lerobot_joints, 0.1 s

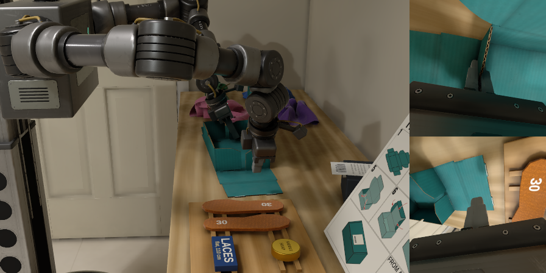R joints 97 39 -111 86 -56 24 -42, 580 -243 81, -3 41 -91, 5 -91 -41, 0. L joints 99 17 -125 107 -56 -28 0, 565 158 23, 44 2 -90, 4 -100 0, 2. Torso joints 692. Base. Camera 423 -1281 538, 3 94 -34, 100 -3 -1
{"right_j1.pos": 97.1, "right_j2.pos": 38.8, "right_j3.pos": -111.1, "right_j4.pos": 85.6, "right_j5.pos": -55.9, "right_j6.pos": 23.9, "right_j7.pos": -41.8, "right_grip.pos": 0, "left_j1.pos": 98.7, "left_j2.pos": 17.1, "left_j3.pos": -125.2, "left_j4.pos": 107.5, "left_j5.pos": -56.4, "left_j6.pos": -27.7, "left_j7.pos": -0.1, "left_grip.pos": 2, "t1.pos": 691.6, "forward.pos": 0.0, "left.pos": 0.0, "turn_left.pos": 0.0}

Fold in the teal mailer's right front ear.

{"right_j1.pos": 95.2, "right_j2.pos": 40.0, "right_j3.pos": -111.9, "right_j4.pos": 82.2, "right_j5.pos": -54.2, "right_j6.pos": 25.5, "right_j7.pos": -45.9, "right_grip.pos": 0, "left_j1.pos": 98.2, "left_j2.pos": 16.9, "left_j3.pos": -125.4, "left_j4.pos": 107.1, "left_j5.pos": -56.1, "left_j6.pos": -28.4, "left_j7.pos": -0.3, "left_grip.pos": 0, "t1.pos": 691.4, "forward.pos": 0.0, "left.pos": 0.0, "turn_left.pos": 0.0}
